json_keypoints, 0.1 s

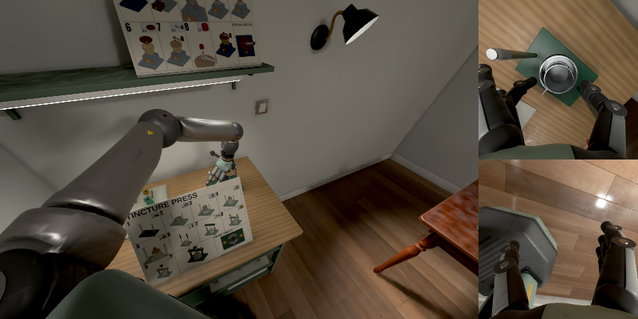R 67 -351 461, 9 -12 -99, -43 -90 7, 126, tips 0 -75 145, 23 74 147, 0 74 147, -23 74 147. L 664 318 960, 8 24 -97, 97 -26 1, 71, tips 0 46 145, 23 -99 132, 0 -43 146, -23 -93 137. Base. Head 20 41. Camera 133 29 1584, 71 26 -65, 35 -94 0
{"right": {"points": [55.9, -335.9, 579.5, 97.9, -285.0, 455.4, 35.3, -416.6, 466.3], "thumb": [0.0, -75.3, 145.1], "index": [23.0, 73.7, 146.7], "middle": [0.0, 73.7, 146.7], "ring": [-23.0, 73.7, 146.7]}, "left": {"points": [654.4, 289.8, 1075.8, 707.3, 306.7, 960.2, 619.7, 329.9, 959.0], "thumb": [0.0, 45.5, 144.8], "index": [23.0, -99.3, 131.8], "middle": [0.0, -42.8, 146.4], "ring": [-23.0, -93.4, 136.8]}, "base": [0.0, 0.0, 0.000], "head": [0.356, 0.709]}

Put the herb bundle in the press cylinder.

{"right": {"points": [56.2, -335.8, 579.4, 98.2, -285.0, 455.3, 35.6, -416.6, 466.3], "index": [23.0, 73.6, 146.8], "middle": [0.0, 73.6, 146.8], "ring": [-23.0, 73.6, 146.8]}, "left": {"points": [653.1, 291.3, 1102.2, 705.5, 308.9, 986.5, 617.9, 330.9, 985.4], "thumb": [0.0, 44.7, 144.8], "index": [23.0, -101.9, 129.9], "middle": [0.0, -42.9, 146.4], "ring": [-23.0, -98.4, 133.0]}, "base": [0.1, 0.2, 0.000]}
